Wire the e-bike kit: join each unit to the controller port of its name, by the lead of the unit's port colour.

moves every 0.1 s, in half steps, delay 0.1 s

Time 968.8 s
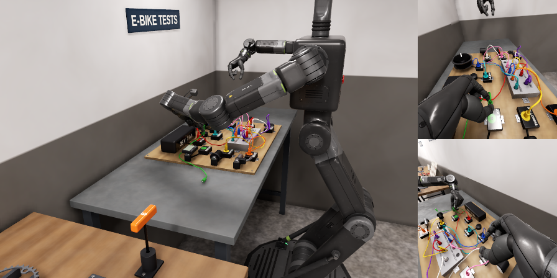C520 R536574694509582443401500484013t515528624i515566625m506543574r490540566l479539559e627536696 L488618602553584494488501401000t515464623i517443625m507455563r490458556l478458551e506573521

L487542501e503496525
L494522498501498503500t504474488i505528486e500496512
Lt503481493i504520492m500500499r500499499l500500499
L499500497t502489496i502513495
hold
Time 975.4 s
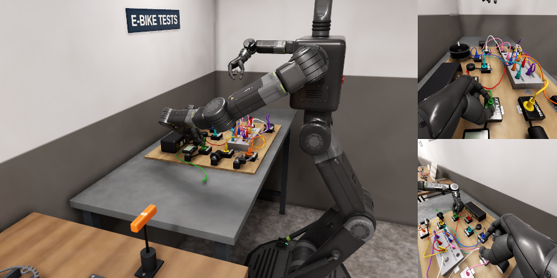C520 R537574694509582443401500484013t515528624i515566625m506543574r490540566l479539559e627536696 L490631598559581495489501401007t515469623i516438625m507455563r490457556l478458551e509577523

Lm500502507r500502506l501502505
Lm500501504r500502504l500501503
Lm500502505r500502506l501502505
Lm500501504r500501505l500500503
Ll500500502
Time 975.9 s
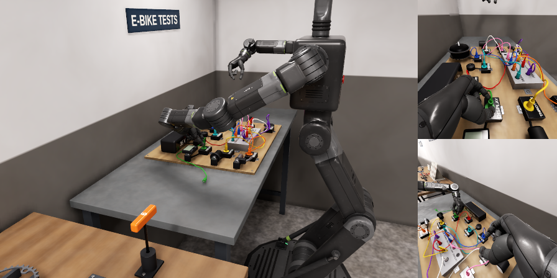C520 R537574694509582443401500484013t515528624i515566625m506543574r490540566l479539559e627536696 L490631598559581495489502401007t515470624i516437625m507458570r490460563l478460557e509577523

Lr500500502l500500502
Lm499499502r500500501l501501502
Lr500500501
Lt500498500i500502500m500499502
L502494497t500496500i500504500
hold
L503494495t500497500i500504500
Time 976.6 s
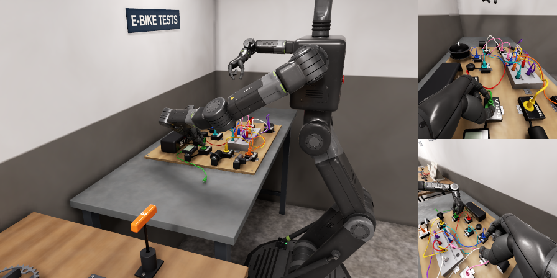C520 R537574694509582443401500484013t515528624i515566625m506543574r490540566l479539559e627536696 L490631598559581495489501401004t515467624i516439625m507457574r490460566l479461559e509577523

Lt500497500i501504500
Lt500499500i500499500
L501498498t501488496i502513495m500500499r500500499l500500499
Lt503475489i505525488m500500497r500500497l500500497
Lt504467483i507533482
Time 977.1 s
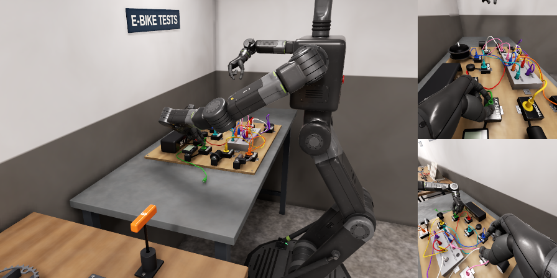C520 R537574694509582443401500484013t515528624i515566625m506543574r490540566l479539559e627536696 L490630598559581495489501401000t515465624i516442625m507457574r490460566l479461559e509577523

Lt504468484m500500497r500500497l501499497
Lm500500497r500500497l501499498
Lm500500497l501499498
Lt503476490i505525488m500500497r500500497l500500498
Lt502484494i503517493m500500497l500500498
Lt501487496i502515495m500500497r500499497l500500498
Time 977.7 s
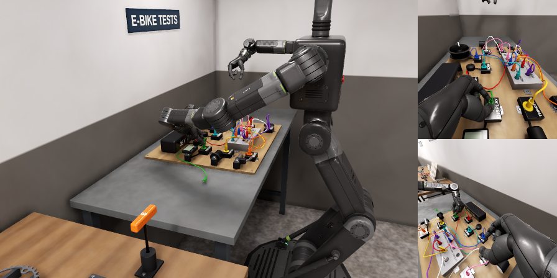C520 R537574694509582443401500484013t515528624i515566625m506543574r490540566l479539559e627536696 L490630598559581495489502401000t515463623i516443625m507456568r490460560l479460554e509577523

Lm500500497r500499497l500499498
L499498497i503515494m500500497l500499498
L497502498
L497502498m500499498r500499499l500499499
hold
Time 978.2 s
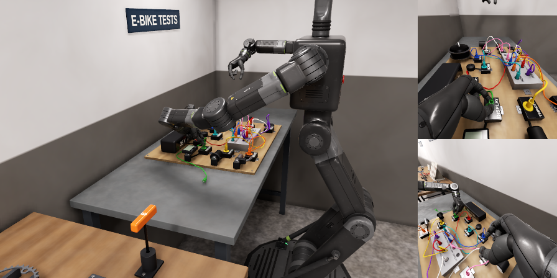C520 R537574694509582443401500484013t515528624i515566625m506543574r490540566l479539559e627536696 L490631598559581495489502401000t516465624i517443625m507456564r490459557l478459551e509577524

Lt501481493i502517493r499498499
L499500497t502478491i503520491
Lt503475489i504524489
Lt503472487i505526487
Lt504469485i506530484
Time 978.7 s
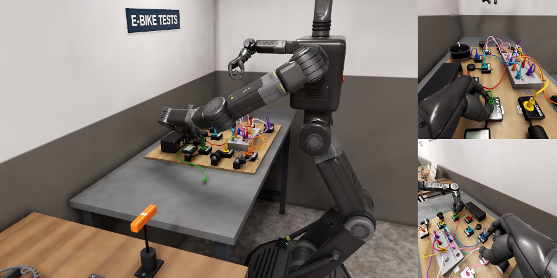C520 R537574694509582443401500484013t515528624i515566625m506543574r490540566l479539559e627536696 L489631598559581495489502401000t516463624i516443625m507455563r490457556l478458551e509577524

Lt502477490i504523489
Lt501493498i501507498
Lt500501500i500499500
Lt500502500i500499500
Lt500502500i500498500
Lt500502500
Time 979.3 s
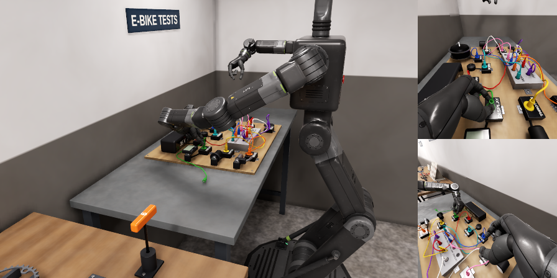C520 R537574694509582443401500484013t515528624i515566625m506543574r490540566l479539559e627536696 L489631598559581495489501401003t516466624i516441625m507455563r490457556l478458551e509577524

hold
L501498498
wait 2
Li499499500m500500502r500501502l500501501
Lt499501500i499498500m500501507r500502506l501502505
L502496497t499502500m500501505r500501505l500502504
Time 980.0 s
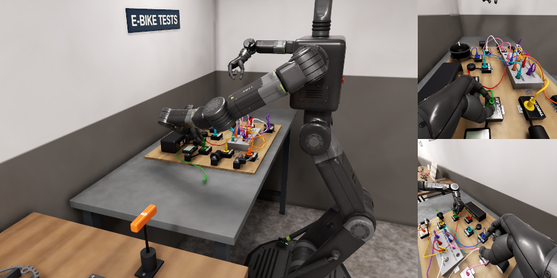C520 R537574694509582443401500484013t515528624i515566625m506543574r490540566l479539559e627536696 L489631598559581495489501401005t516467624i516439625m507456565r490459558l478459552e509577524

L505494496m500502505r500501503l501502505
L506494494m499502504r500500502l501501504
Lr500500502l501501504
Lm500500502r500500502l500500502
Lm500499502r500500502l500500501
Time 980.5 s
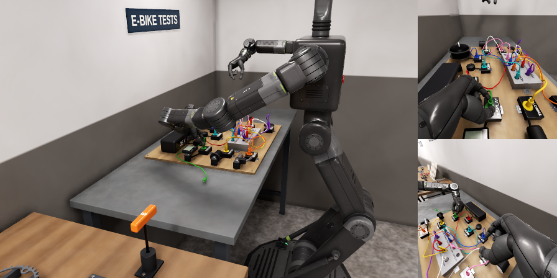C520 R537574694509582443401500484013t515528624i515566625m506543574r490540566l479539559e627536696 L490630598559581495489501401006t515469624i515438625m506458572r490459563l478461559e509577522

Lr500500502
Lr500500502
Lm500499501
Lm500499501
L503498499
L506498499
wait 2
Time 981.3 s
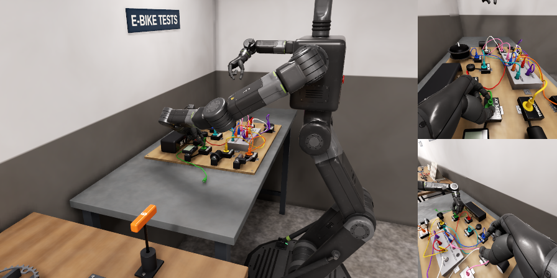C520 R537574694509582443401500484013t515528624i515566625m506543574r490540566l479539559e627536696 L490630598559581495489502401007t515469624i515438625m506457574r490459566l478461559e509577522

hold
Lt500499501i500503500
Lt500497500i501505500
Lt500496500
Lt500495500i501505500
Lt500499500i500502500
